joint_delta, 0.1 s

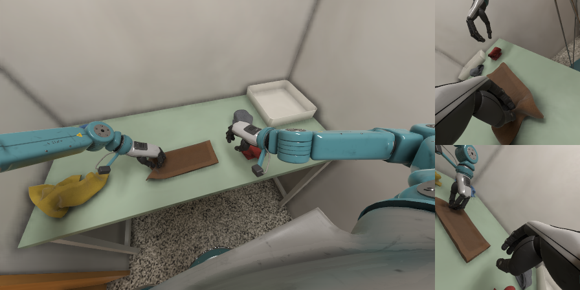R joints 38 69 -59 143 7 -59 68, 426 -207 936, 33 9 -94, 91 25 34, 20, tips 15 30 124, 21 64 126, 4 65 125. L joints 95 21 -126 70 -31 37 100, 515 75 829, 0 0 -100, 4 100 0, 3, tips 12 -36 124, 21 -52 124, 4 -55 126. Torso joints 308. Base. Head -22 52. Camera 137 -28 1357, 57 -23 -79, -38 -93 0

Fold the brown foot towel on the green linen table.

R500500500500500500500499t500500500i500500500m500500500 L505502499505500501503548t503526500i500470501m500475500 B500500500 E501500
